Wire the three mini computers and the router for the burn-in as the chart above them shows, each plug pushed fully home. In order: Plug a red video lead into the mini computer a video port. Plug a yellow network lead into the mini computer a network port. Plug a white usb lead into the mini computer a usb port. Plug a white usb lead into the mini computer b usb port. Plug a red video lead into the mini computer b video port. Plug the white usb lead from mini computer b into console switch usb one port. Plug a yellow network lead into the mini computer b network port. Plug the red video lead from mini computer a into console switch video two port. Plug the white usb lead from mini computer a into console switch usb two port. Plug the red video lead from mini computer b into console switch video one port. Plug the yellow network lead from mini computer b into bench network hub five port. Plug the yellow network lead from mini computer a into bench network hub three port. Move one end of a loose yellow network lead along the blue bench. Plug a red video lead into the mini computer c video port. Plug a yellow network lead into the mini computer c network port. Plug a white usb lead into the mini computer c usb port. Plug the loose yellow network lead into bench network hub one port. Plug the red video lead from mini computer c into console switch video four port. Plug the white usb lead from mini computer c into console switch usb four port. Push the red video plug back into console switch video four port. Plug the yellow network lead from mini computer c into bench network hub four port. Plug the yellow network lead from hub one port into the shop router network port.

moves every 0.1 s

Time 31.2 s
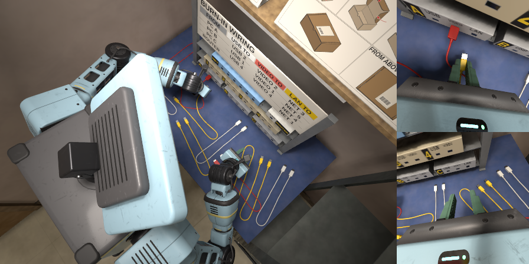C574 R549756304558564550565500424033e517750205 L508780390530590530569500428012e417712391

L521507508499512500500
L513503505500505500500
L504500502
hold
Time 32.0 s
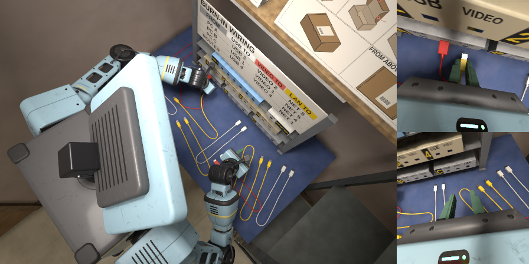C574 R549756304558564550565500424033e517750205 L514781394533591527564500423012e421712389

L508500509
L506500506
L505500504
L504500503
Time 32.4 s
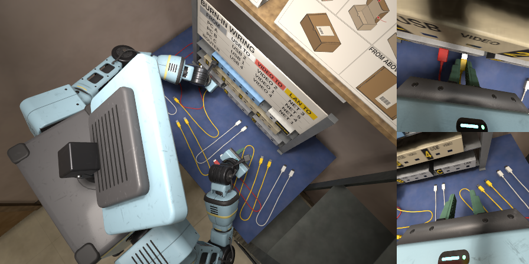C574 R549756304558564550565500424033e517750205 L517781397533590527564499423012e423713388

L504500503
L505500504
L507500505
L508500506
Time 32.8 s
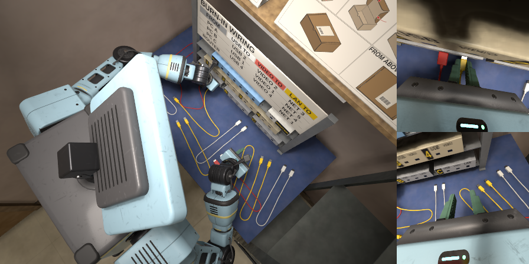C574 R548756304558564550565500424033e517750205 L518781398533591527564500423012e425712387

L509500506
L511500508
L511500508
L510500507
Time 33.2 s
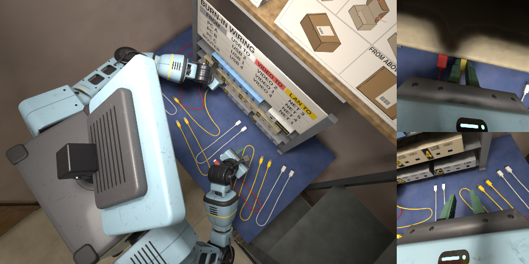C574 R548756304558564550565500424033e517750205 L519781399531591526564500423012e427712386

hold
hold
L504500503
L500500499502501497511
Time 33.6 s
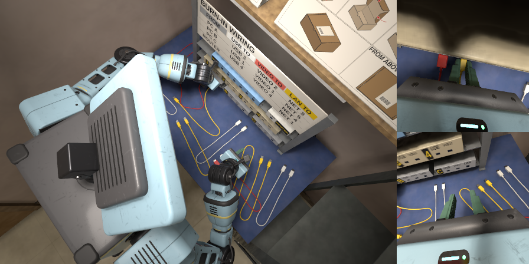C574 R549756304558564550565500424033e517750205 L519781399532591527564500423014e427712387

L499500498e496498503
hold
L499500500
L498499499500500500506
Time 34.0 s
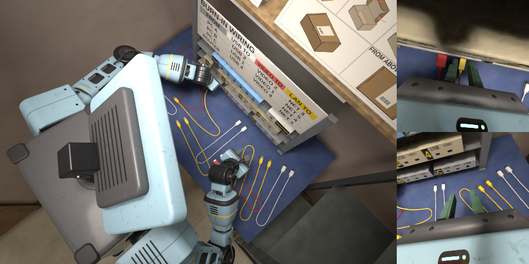C574 R549756304558564550565500424033e517750205 L519781398534590528564500423029e426712387

L493492495
L486483489
L478475481
L473471477
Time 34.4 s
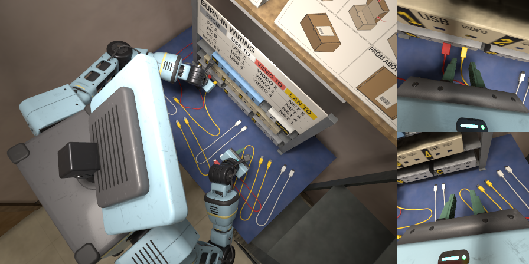C574 R549756305558564550565500424033e517750205 L512773392534590528564500423029e420710391

L475475479
L481483484e487491508
L490492491
hold
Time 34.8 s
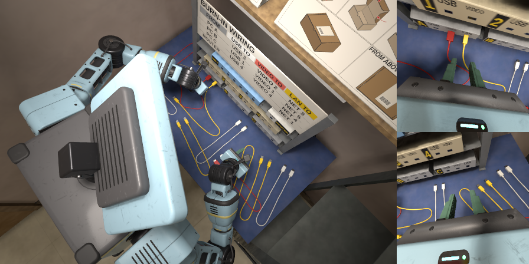C574 R549756304558564550565500424033e517750205 L505767387534590528564500423029e413706394

hold
hold
hold
hold
Le498511497
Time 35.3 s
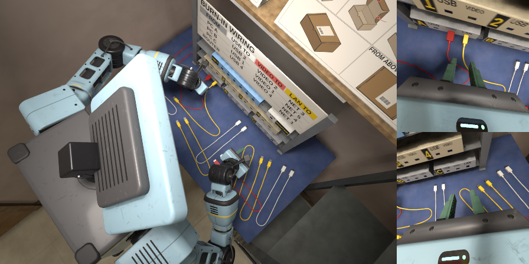C574 R549756304558564550565500424033e517750205 L505767387533590528564500423029e413706394

Le496522493
Le495528490
Le496527489
L500500500e497527487
